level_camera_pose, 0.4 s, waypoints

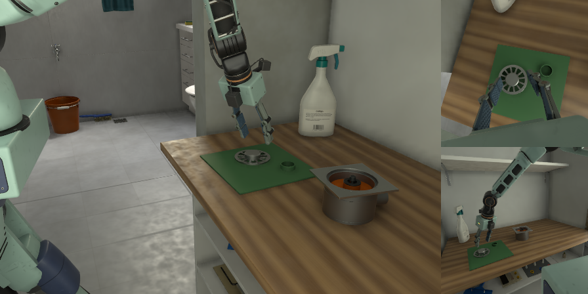R 91 365 1001, 26 91 33, 78 0 -62, 66. Camera 449, 0 37 93, 100 1 0
R523591500526591533578500438066

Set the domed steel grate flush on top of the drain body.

R521595503526590534579501438066
